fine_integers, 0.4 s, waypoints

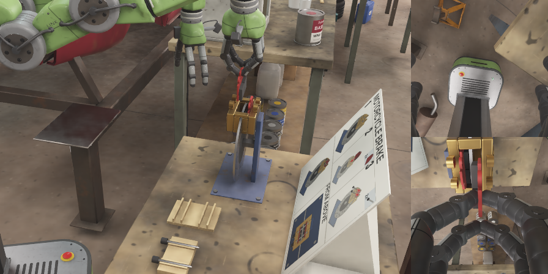R 658 -207 1105, 10 20 -97, -91 42 0, 0, tips 19 -6 146, 18 8 146, -18 6 146, -18 -4 146. L 580 55 987, 0 0 -100, 15 -99 0, 126, tips 18 74 147, 18 -74 147, -18 -74 147, -18 74 147. Base. Camera 371 -1192 1520, 18 84 -51, 98 -19 3
65829,-20699,110503,-15847,24774,1769,0,1854,-600,14620,1842,811,14618,-1842,576,14557,-1842,-438,14567,58014,5471,98731,-31286,-2321,-1,12610,1842,7400,14657,1842,-7406,14655,-1842,-7405,14655,-1842,7408,14654,0,0,0

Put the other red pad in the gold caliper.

65893,-20745,109191,-15810,24742,1749,15,1851,963,13807,1842,-1487,13359,-1842,-1504,13373,-1842,1768,13298,57973,5410,98757,-31282,-2322,-1,12610,1842,7400,14657,1842,-7406,14655,-1842,-7405,14655,-1842,7408,14654,9,-4,0
